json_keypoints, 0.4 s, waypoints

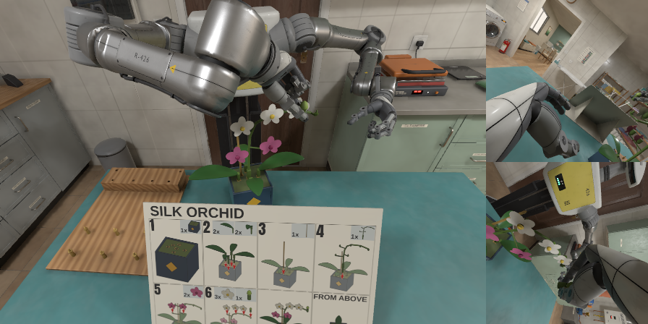R 585 108 354, 11 62 -77, -98 21 3, 1, tips 16 37 134, 17 60 135, 7 49 68, -11 47 60. L 423 353 200, 34 -90 -26, -93 -36 0, 61, tips 12 -12 134, 25 -90 135, 6 -89 135, -11 -44 71. Base. Camera 1025 -40 593, -78 4 -63, 8 100 -5
{"right": {"points": [571.4, 33.3, 446.6, 595.5, 105.6, 353.4, 574.7, 110.2, 354.0], "thumb": [16.4, 37.1, 133.7], "index": [17.4, 60.3, 135.3], "middle": [7.0, 48.9, 67.8], "ring": [-10.7, 46.6, 60.5]}, "left": {"points": [381.6, 461.0, 231.1, 385.0, 338.2, 200.0, 460.8, 367.1, 200.1], "thumb": [12.3, -12.1, 133.8], "index": [25.3, -89.8, 135.1], "middle": [6.4, -89.2, 134.8], "ring": [-10.6, -43.6, 71.0]}, "base": [0.0, 0.0, 0.000]}

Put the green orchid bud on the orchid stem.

{"right": {"points": [535.5, 94.5, 450.4, 540.5, 169.9, 356.6, 520.5, 169.6, 357.4], "thumb": [17.2, 50.0, 129.9], "index": [19.7, 48.0, 130.9], "middle": [6.9, 48.4, 68.0], "ring": [-10.7, 46.0, 60.8]}, "left": {"points": [381.5, 461.1, 231.2, 384.8, 338.3, 200.1, 460.8, 367.2, 200.2], "thumb": [12.6, -11.8, 133.8], "index": [25.3, -89.9, 135.1], "middle": [6.4, -89.4, 134.8], "ring": [-10.6, -43.6, 71.1]}}
